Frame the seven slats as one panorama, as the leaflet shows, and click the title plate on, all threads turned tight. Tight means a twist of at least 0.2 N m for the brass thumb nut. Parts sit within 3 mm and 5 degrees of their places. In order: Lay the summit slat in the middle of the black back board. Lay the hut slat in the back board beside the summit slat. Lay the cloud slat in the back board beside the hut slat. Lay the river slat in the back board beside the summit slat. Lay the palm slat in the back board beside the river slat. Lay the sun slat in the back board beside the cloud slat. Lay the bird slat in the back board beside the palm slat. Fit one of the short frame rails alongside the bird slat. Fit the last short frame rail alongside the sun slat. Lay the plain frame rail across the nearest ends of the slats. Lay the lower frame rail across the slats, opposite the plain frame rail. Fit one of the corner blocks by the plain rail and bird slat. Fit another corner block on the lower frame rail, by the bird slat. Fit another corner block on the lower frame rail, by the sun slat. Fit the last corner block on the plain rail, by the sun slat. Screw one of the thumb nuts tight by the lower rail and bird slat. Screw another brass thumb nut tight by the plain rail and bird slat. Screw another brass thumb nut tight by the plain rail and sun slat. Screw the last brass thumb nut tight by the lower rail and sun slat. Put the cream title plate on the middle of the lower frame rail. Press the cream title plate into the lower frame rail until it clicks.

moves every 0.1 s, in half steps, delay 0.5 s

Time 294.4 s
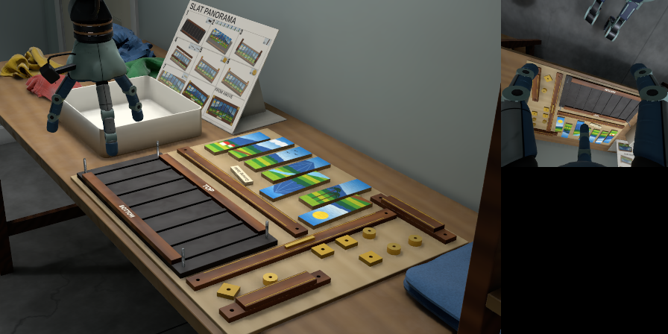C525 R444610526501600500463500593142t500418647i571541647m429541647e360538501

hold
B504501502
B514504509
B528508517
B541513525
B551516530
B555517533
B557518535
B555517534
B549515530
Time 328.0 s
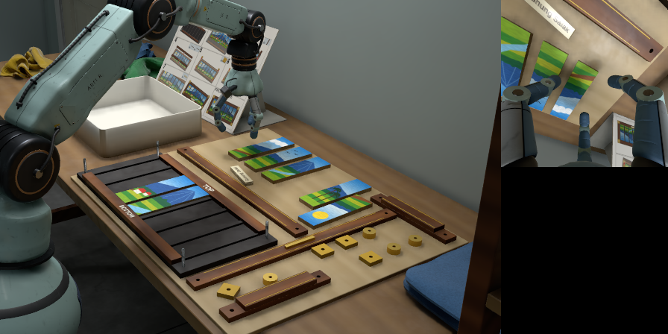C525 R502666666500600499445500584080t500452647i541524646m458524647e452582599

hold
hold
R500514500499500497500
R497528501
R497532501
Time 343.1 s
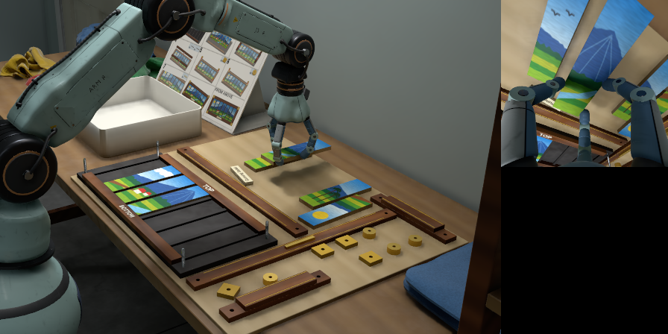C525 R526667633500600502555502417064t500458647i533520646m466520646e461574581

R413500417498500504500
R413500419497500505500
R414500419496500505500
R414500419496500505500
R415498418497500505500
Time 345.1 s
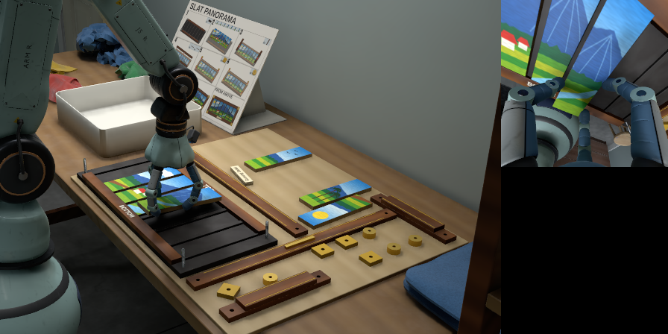C525 R464670574493600497555501417064t500458647i533519646m466520646e420540549

R502514501
R502512501
R502508501
R502504501501500498500
hold
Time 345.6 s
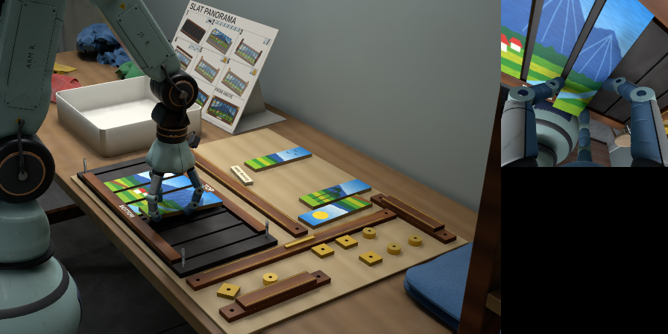C525 R464673573494600497554501416064t500458647i533519646m466520646e422540550

hold
R500500500
hold
hold
Rt500505499i500497500m500497500
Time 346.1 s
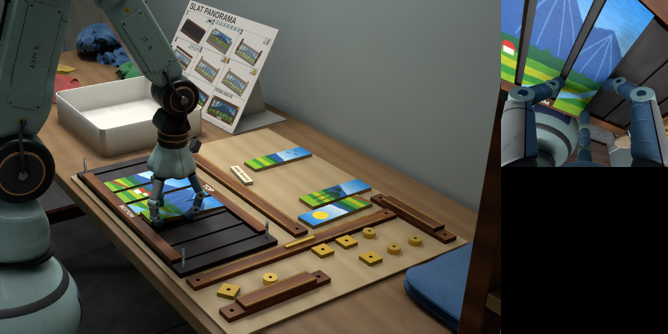C525 R465675574494600498554501416064t500458647i533519646m466520646e425541552

Rt500499500i499500500m501500500
Rt500498500i502501500m498501500
Rt500496500i504502500m496502500
Rt500495500i508504500m494503500
Rt500497500i507503500
Rt500499500
Ri502500500
hold
Rt500501500
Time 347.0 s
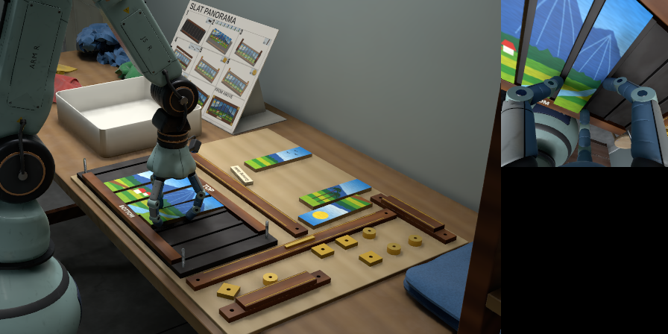C525 R465675574495600498554501416069t500455647i535521647m464521646e424541551

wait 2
R502478501
R505454503t500499500i501501500m498501500
R524448509
R548456521
R579476533
R602492542501500498500
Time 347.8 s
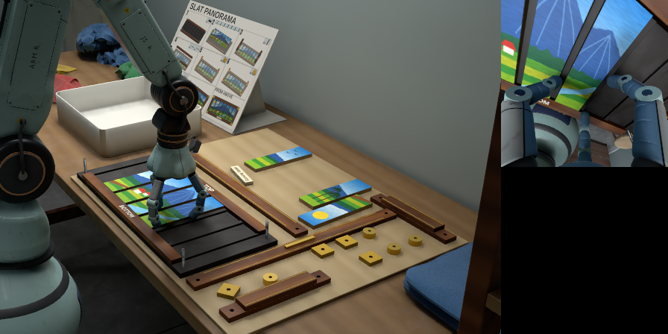C525 R465675574494600498555501416077t500453647i540523647m460523646e424541551

R612500544
R614500545502500496500
R614502545
R614502545502500496500
R614502545503498495500
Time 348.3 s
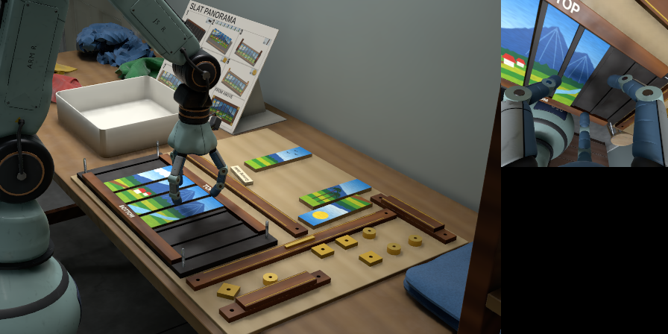C525 R478664579495600498554501416079t500453647i541524647m459524646e423541551

R615500546
R615500546503500495500
R615502546
R614502545502500496500
R612502544502500496500
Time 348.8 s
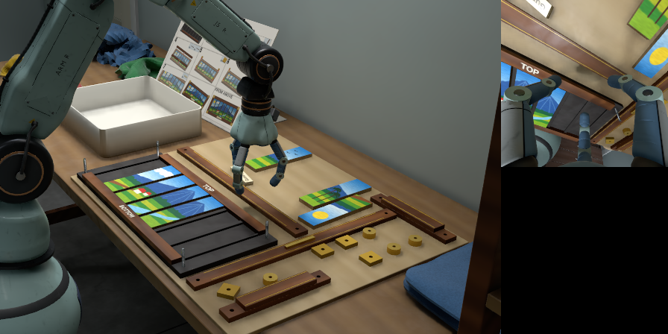C525 R509664591496600499554501416079t500453647i541524647m458524646e444551560

R598512540503500495500
R580524532
R549536519
R520542509
R505528504
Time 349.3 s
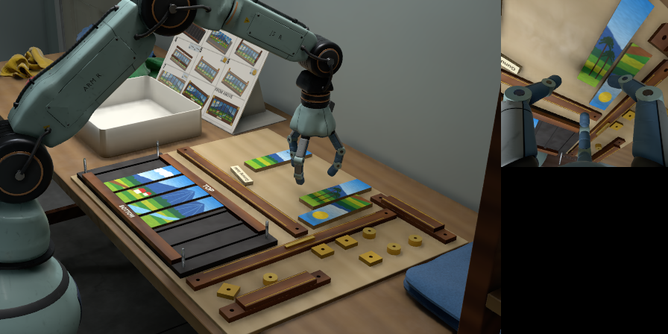C525 R540664603498600500555501416079t500453647i541524647m458524646e464569569

hold
hold
hold
R500500500
hold
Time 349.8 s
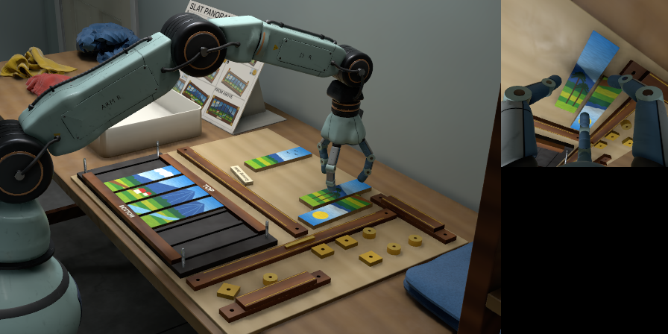C525 R554672609500600501555500416079t500453647i541524647m458524646e477589573

hold
R501512498
R499524497
R498528499
R500522500
R500516500
R500512500
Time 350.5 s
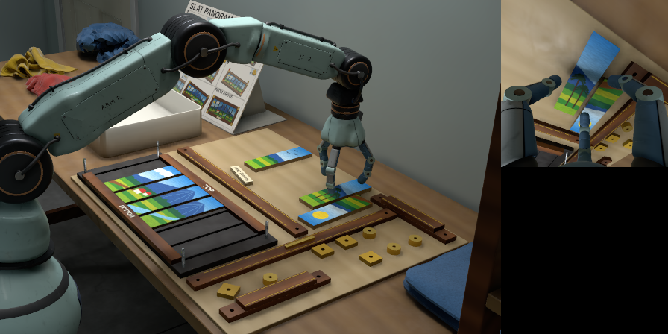C525 R554673609501600501555500416079t500453647i541524647m458524646e477589573

R499508502
R498508504
R497508507m500499501
R492506512
R491506514
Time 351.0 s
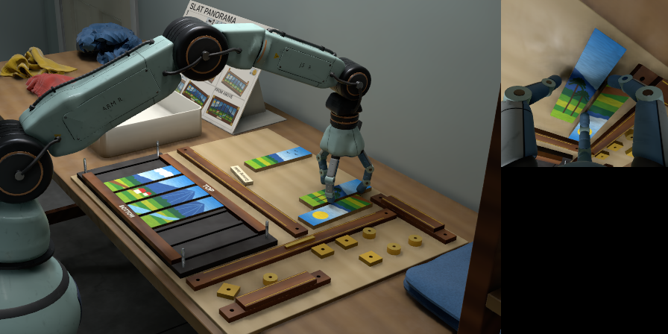C525 R554678609501600501555500416079t500453647i541524647m458524646e478591574

R492506512m500497501
R495500506m500498501
R498498504
R502492501
R499486497m500499500
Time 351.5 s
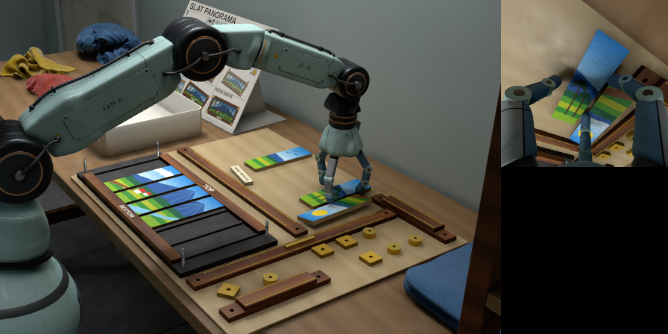C525 R553679610501600500555500416080t500453647i541524647m459525646e478591575

R486484487500498500500
R473488478m500501499
R468492474
R469494476
R483496485
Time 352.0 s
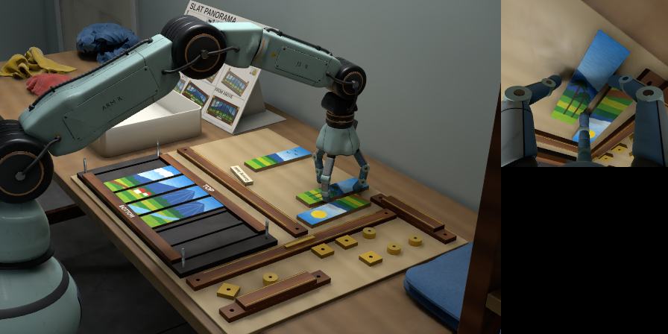C525 R552679612501600501555500416080t500452647i541524646m458523647e477590575

R494498495
hold
hold
hold
R515494510
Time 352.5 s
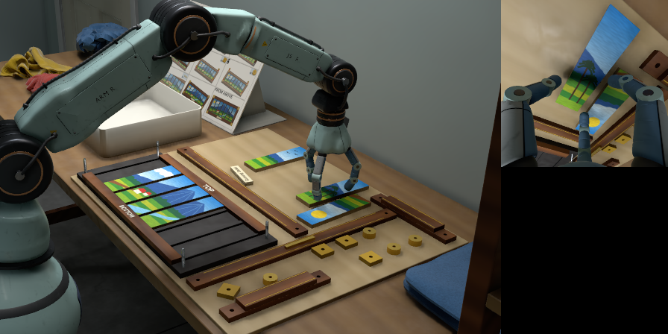C525 R546676607501600501556500417080t500452647i541524646m458524646e472580572

R530488521500502500500
R537488524
R532490522499502502500
R518494513
hold
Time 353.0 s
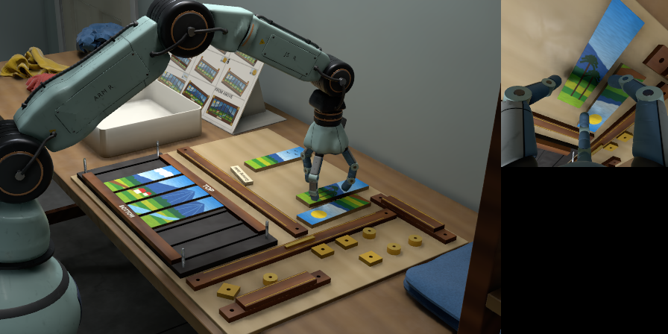C525 R546675606501600501556500417080t500452647i541524646m458524646e472579572

R502500501501500498500
R500500500
hold
hold
hold
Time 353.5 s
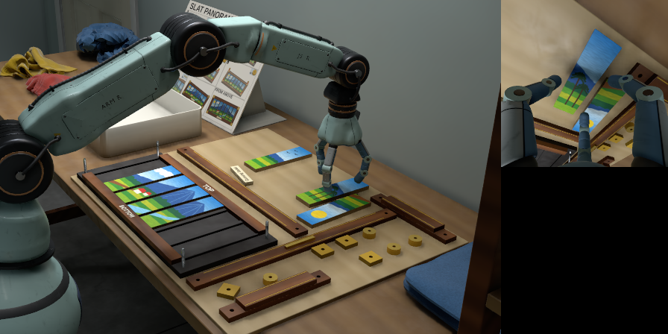C525 R553673611500600500554500416080t500452647i541524646m458524646e477589574

R500512500
R500524500
R502526501
R500522500
R500516500
R500512500
